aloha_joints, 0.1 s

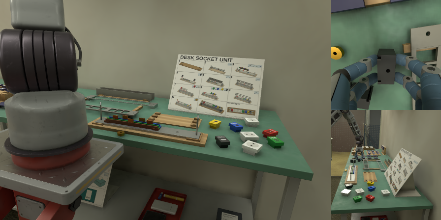R joints -42 38 110 0 32 48, 682 347 35, 0 0 -100, 99 -12 0, 25, tips 18 -19 146, 18 22 146, -18 20 146, -18 -21 146. Torso joints 392. Base. Camera -65 -368 322, 91 27 -30, 30 -95 4
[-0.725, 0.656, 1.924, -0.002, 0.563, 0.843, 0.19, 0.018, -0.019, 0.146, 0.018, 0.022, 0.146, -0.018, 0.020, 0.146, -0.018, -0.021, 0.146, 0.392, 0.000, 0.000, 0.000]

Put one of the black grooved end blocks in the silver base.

[-0.725, 0.656, 1.924, -0.002, 0.563, 0.843, 0.08, 0.018, -0.002, 0.140, 0.018, -0.002, 0.137, -0.018, -0.004, 0.136, -0.018, 0.000, 0.138, 0.392, 0.000, 0.000, 0.000]
